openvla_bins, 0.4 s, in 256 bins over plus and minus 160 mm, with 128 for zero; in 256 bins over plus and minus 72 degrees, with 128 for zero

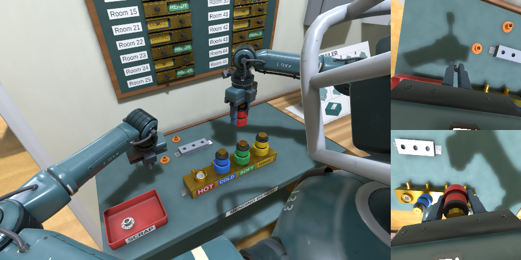R 154 -43 711, 6 81 58, 73 -43 53, 53. L -150 104 660, -10 57 82, 89 -32 33, 10. Base. Camera 552, -7 -80 -59

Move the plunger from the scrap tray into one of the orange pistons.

128 128 128 128 128 128 102 146 101 181 128 128 129 0 128 128 128
